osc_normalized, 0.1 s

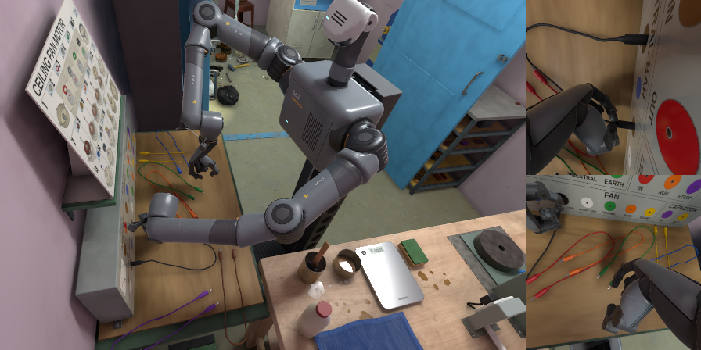R 398 -119 119, -26 49 -84, 61 -59 -53, 18, tips 17 22 107, 26 70 109, 6 44 75, -13 40 67. L 652 -46 66, 38 -77 -52, 31 -42 85, 0, tips 15 -35 108, 24 -50 109, 6 -45 64, -14 -43 57. Base. Camera 671 541 951, -42 -53 -74, -87 47 16

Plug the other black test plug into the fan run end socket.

[0.000, 0.000, 0.000, 0.000, 0.000, 0.000, 0.62, 0.000, 0.000, 0.000, 0.000, 0.000, 0.000, 0.000, 0.000, 0.000, 0.000, 0.000, 0.000, -0.002, 0.001, -0.001, 0.000, 0.000, 0.000, 0.99, 0.000, 0.000, 0.000, 0.000, 0.000, 0.000, 0.000, 0.000, 0.000, 0.000, 0.000, 0.000, 0.000, 0.000, 0.000]
